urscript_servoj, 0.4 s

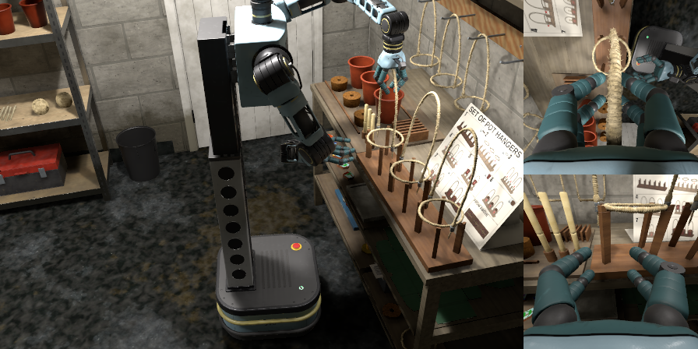R joints 28 6 -120 77 -54 -99 -148, 338 18 816, 99 9 -9, 9 -100 0, 50, tips 19 -33 131, 19 33 131, -19 33 131, -19 -33 131. L joints 110 10 -106 85 110 -79 80, 462 -15 1077, 0 0 -100, -99 -17 0, 13, tips 19 15 131, 19 -15 131, -19 -15 131, -19 15 131. Torso joints 771. Base. Camera 37 -1632 1931, -1 81 -59, 100 -3 -7
servoj([0.4938, 0.1107, -2.0920, 1.3517, -0.9420, -1.7346, -2.5913]) # right
rq_move(142) # right
set_thumb([0.019, -0.033, 0.131]) # right
set_index([0.019, 0.033, 0.131]) # right
set_middle([-0.019, 0.033, 0.131]) # right
set_ring([-0.019, -0.033, 0.131]) # right
servoj([1.9121, 0.1793, -1.8587, 1.4827, 1.9273, -1.3864, 1.3947]) # left
rq_move(225) # left
set_thumb([0.019, 0.015, 0.131]) # left
set_index([0.019, -0.015, 0.131]) # left
set_middle([-0.019, -0.015, 0.131]) # left
set_ring([-0.019, 0.015, 0.131]) # left
set_torso([0.771])
set_base([0.000, 0.000, 0.0000])

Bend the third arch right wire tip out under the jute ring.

servoj([0.5351, 0.0625, -2.0056, 1.2837, -0.8786, -1.6794, -2.6094]) # right
rq_move(141) # right
set_middle([-0.019, 0.034, 0.131]) # right
servoj([1.9003, 0.1788, -1.8657, 1.4849, 1.9172, -1.3750, 1.3967]) # left
